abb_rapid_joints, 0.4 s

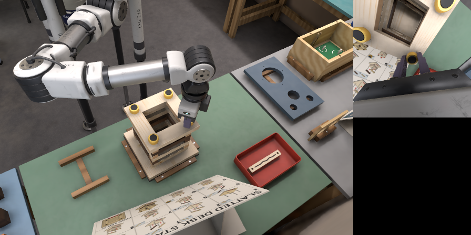R joints 53 95 -79 117 -80 97 -154, 664 47 210, 0 1 -100, -64 77 0, 28. Torso joints 660. Base. Camera 980 -242 841, -45 34 -83, 53 84 6
MoveAbsJ [52.8,95.0,-78.7,117.1,-80.2,97.3,-154.1], vmax, fine, tool0;
g_MoveTo 28.2;
Set_torso [660.3];
Set_base [0.0,0.0,0.0];

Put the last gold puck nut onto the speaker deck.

MoveAbsJ [53.2,97.6,-80.8,117.1,-78.7,94.4,-114.0], vmax, fine, tool0;
g_MoveTo 0.3;
Set_base [0.1,0.0,0.0];
